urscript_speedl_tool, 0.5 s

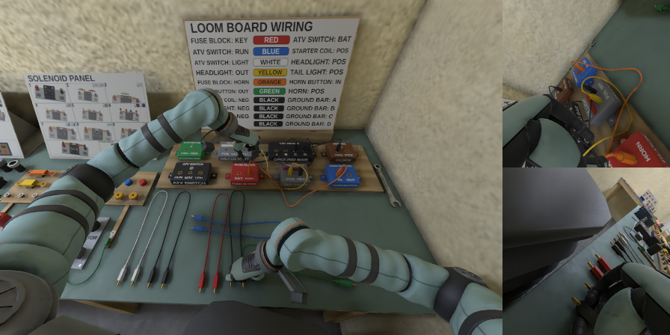R -25 541 124, -1 100 0, -100 -1 -5, 11, tips 14 23 91, 14 56 91, 5 37 62. L -16 421 424, -1 99 11, -99 0 -10, 12, tips 13 -22 104, 13 -56 106, 6 -37 62. Base. Head 14 43. Camera 545, -2 74 67, 100 2 0

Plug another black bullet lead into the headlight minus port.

speedl(in_tool([0.001, -0.001, 0.003, 0.00, 0.00, 0.00]), a=5) # right
rq_move(223) # right
set_thumb([0.000, 0.000, 0.000]) # right
set_index([0.000, 0.000, 0.000]) # right
set_middle([0.000, 0.000, 0.000]) # right
speedl(in_tool([0.000, 0.000, 0.000, 0.00, 0.00, 0.00]), a=5) # left
rq_move(216) # left
set_thumb([0.000, 0.000, 0.000]) # left
set_index([0.000, 0.000, 0.000]) # left
set_middle([0.000, 0.000, 0.000]) # left
set_base([0.000, 0.000, 0.000])
set_head([0.00, 0.00])
